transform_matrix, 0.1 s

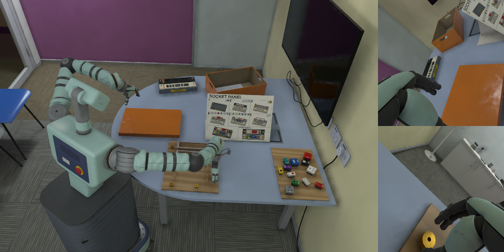R 459 -485 40, 0 1 -100, -89 -46 0, 39, tips 13 13 104, 20 65 105, 6 65 105. L 460 100 333, 0 0 -100, -100 0 0, 81, tips 13 10 103, 18 -89 104, 3 -89 105. Base. Camera -493 -949 1419, 60 41 -68, 57 -82 2
right matrix: 0.460 -0.888 -0.001 0.459 -0.888 -0.460 0.008 -0.485 -0.007 -0.003 -1.000 0.040; gripper: 0.039; thumb: 0.013 0.013 0.104; index: 0.020 0.065 0.105; middle: 0.006 0.065 0.105
left matrix: 0.001 -1.000 -0.001 0.460 -1.000 -0.001 0.003 0.100 -0.003 0.001 -1.000 0.333; gripper: 0.081; thumb: 0.013 0.010 0.103; index: 0.018 -0.089 0.104; middle: 0.003 -0.089 0.105
base: 0.000 0.000 0.000

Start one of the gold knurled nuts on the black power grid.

right matrix: 0.460 -0.888 -0.008 0.460 -0.888 -0.460 0.003 -0.484 -0.006 0.006 -1.000 0.025; gripper: 0.030; thumb: 0.013 0.018 0.104; index: 0.020 0.060 0.105; middle: 0.005 0.060 0.105
left matrix: 0.001 -1.000 0.000 0.460 -1.000 -0.001 0.001 0.100 -0.001 0.000 -1.000 0.332
